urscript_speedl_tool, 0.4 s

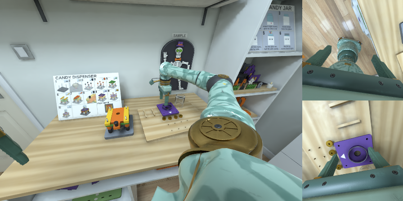R 86 368 594, 0 100 -3, -26 3 97, 81. L -280 194 54, 0 100 0, 51 0 86, 110. Base. Head -60 32. Camera 479, 0 53 85, 100 0 0

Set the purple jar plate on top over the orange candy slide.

speedl(in_tool([-0.070, 0.022, 0.013, -0.03, 0.00, -0.01]), a=5) # right
rq_move(67) # right
speedl(in_tool([0.000, 0.000, 0.000, 0.00, 0.00, 0.00]), a=5) # left
rq_move(0) # left
set_base([0.000, 0.000, 0.000])
set_head([0.00, 0.00])
